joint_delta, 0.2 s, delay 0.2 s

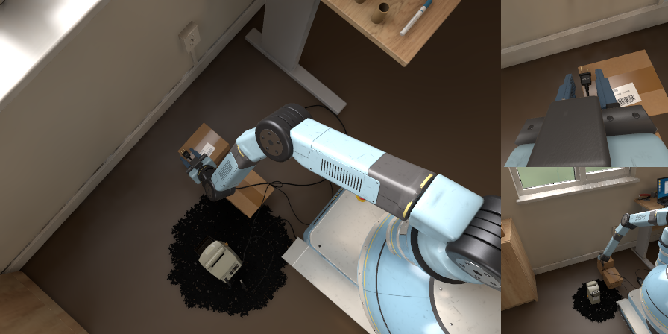R joints -2 113 30 64 15 -55 -33, 851 213 236, 79 -7 -62, -9 -100 0, 37. Camera 538 281 1764, 7 -12 -99, -76 -65 2

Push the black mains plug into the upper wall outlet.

R478523485443510532512500
